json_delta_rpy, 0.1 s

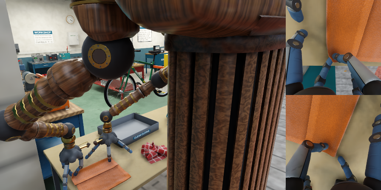R 663 -56 21, -8 6 -100, 86 -50 -10, 53, tips 0 -36 179, 146 0 157, 0 37 178, -146 0 158. L 661 189 27, 0 0 -100, -71 -71 0, 2, tips 0 8 178, 115 0 177, 0 -13 181, -116 0 177. Base. Camera -329 498 789, 72 -63 -29, -66 -75 -3

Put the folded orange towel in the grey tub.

{"right": {"position": {"x": -1.2, "y": 0.7, "z": 0.2}, "grip": 0.24, "thumb": {"thumb_x": 0.0, "thumb_y": 1.3, "thumb_z": 0.0}, "middle": {"middle_x": -0.1, "middle_y": -2.2, "middle_z": -0.3}}, "left": {"grip": 0.00}}
